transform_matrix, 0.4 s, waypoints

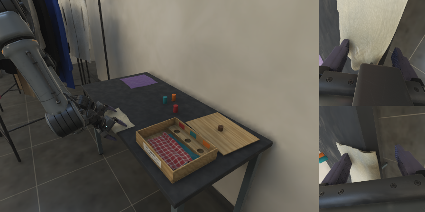R 386 -96 738, 71 0 -70, -70 0 -71, 90. L 399 87 738, 71 1 -70, -70 0 -71, 90. Base. Camera 85 -970 1402, 48 73 -48, 84 -55 1
right matrix: 0.001 -0.702 0.713 0.386 -1.000 -0.002 -0.001 -0.096 0.003 -0.713 -0.702 0.738; gripper: 0.090
left matrix: 0.009 -0.702 0.712 0.399 -1.000 -0.004 0.008 0.087 -0.002 -0.712 -0.702 0.738; gripper: 0.090
base: 0.000 0.000 0.000

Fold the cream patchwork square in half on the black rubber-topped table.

right matrix: 0.000 -0.707 0.707 0.387 -1.000 -0.001 -0.001 -0.097 0.002 -0.707 -0.707 0.743
left matrix: 0.008 -0.707 0.707 0.403 -1.000 -0.004 0.008 0.088 -0.003 -0.707 -0.707 0.744
